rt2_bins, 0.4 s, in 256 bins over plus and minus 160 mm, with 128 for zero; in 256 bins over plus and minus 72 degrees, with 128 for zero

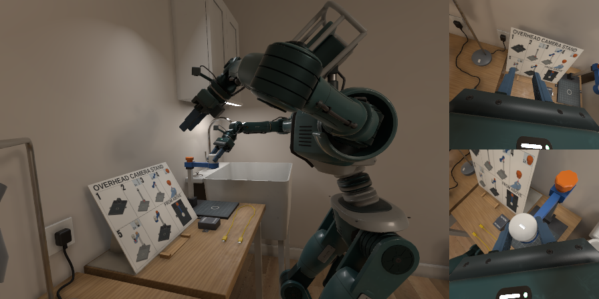R 494 -288 1002, 56 44 -70, 62 -78 1, 47. L 484 154 1168, 74 -12 -67, -15 -99 0, 36. Base. Camera 298 817 1169, 12 -99 -11, -99 -12 -5

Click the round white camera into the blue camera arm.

0 127 127 133 128 128 128 169 128 128 128 128 128 128 171 128 128 128
